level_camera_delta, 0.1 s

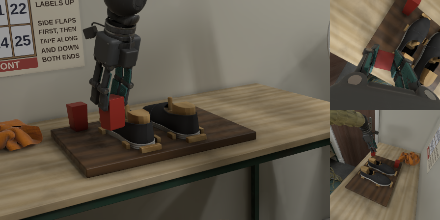R -133 235 993, -24 94 25, 73 0 69, 40. Camera 392, -1 26 96, 100 5 0

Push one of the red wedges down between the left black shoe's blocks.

R511463532500511500488
